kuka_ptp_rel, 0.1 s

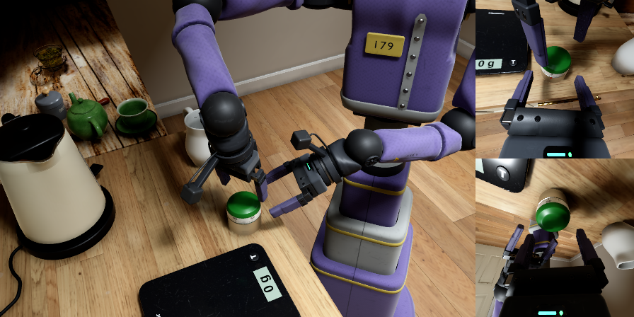R joints 99 46 -116 90 104 -76 -130, 355 -197 94, -19 3 -98, -19 -98 0, 68. L joints 11 -1 -45 99 19 -41 166, 333 -153 65, 51 -75 -42, -83 -56 0, 68. Torso joints 467. Camera 833 39 632, -67 -34 -66, -39 92 -7

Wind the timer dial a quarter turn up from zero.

R: PTP_REL {A1 -0.79, A2 -1.07, A3 0.23, A4 -2.38, A5 1.05, A6 -0.92, A7 -1.31}
L: PTP_REL {A1 0.74, A2 -1.20, A3 -0.38, A4 -4.17, A5 0.45, A6 2.78, A7 -0.95}
